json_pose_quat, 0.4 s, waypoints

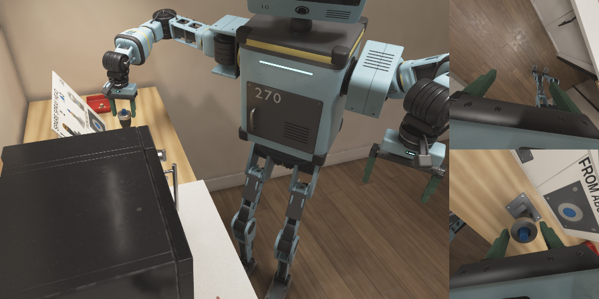R 242 -571 995, 0 0 -100, 42 -91 0, 63. L 401 381 1200, -1 0 -100, 0 -100 0, 110. Base. Camera 1087 319 1710, -71 -37 -60, -49 87 4
{"right": {"position": [0.242, -0.571, 0.995], "rotation": [0.000, 0.977, 0.214, 0.000], "gripper": 0.063}, "left": {"position": [0.401, 0.381, 1.200], "rotation": [0.002, -1.000, 0.002, 0.004], "gripper": 0.110}, "base": [0.000, 0.000, 0.000]}

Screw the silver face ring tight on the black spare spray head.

{"right": {"position": [0.241, -0.571, 0.995], "rotation": [0.000, 0.846, 0.533, 0.000]}}
